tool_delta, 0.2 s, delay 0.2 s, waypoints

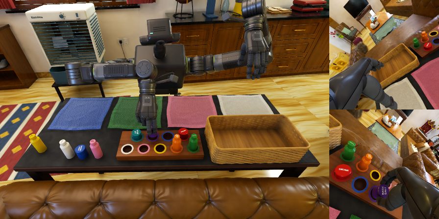R -56 487 481, 0 100 0, 0 0 -100, 32, tips 15 22 124, 24 69 125, 6 70 125, -10 42 56, -22 42 51. L 312 313 625, 0 100 0, -1 0 100, 96, tips 15 12 123, 21 -106 124, 4 -106 125, -13 -107 122, -28 -104 102. Base. Camera 572, -1 64 77, 100 2 0

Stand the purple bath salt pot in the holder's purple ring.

R500500504500500500486t501514497i499494499m500494498r500501500l501498501 L500500500500500499500 B500500500
